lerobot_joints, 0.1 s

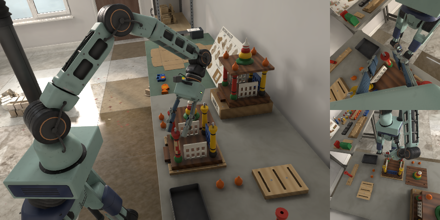R joints -45 47 -12 84 -11 90 -24, 394 170 183, -33 -62 -71, -88 47 -1, 55. Torso joints 405. Base. Camera 471 -565 765, -13 82 -55, 99 9 -10
{"j1.pos": -45.1, "j2.pos": 46.9, "j3.pos": -12.2, "j4.pos": 84.4, "j5.pos": -11.0, "j6.pos": 89.8, "j7.pos": -24.1, "grip.pos": 40, "t1.pos": 404.8, "forward.pos": 0.0, "left.pos": 0.0, "turn_left.pos": 0.0}

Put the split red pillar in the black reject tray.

{"j1.pos": -45.0, "j2.pos": 46.7, "j3.pos": -12.2, "j4.pos": 85.6, "j5.pos": -11.1, "j6.pos": 88.6, "j7.pos": -24.0, "grip.pos": 17, "t1.pos": 404.8, "forward.pos": 0.0, "left.pos": 0.0, "turn_left.pos": 0.0}
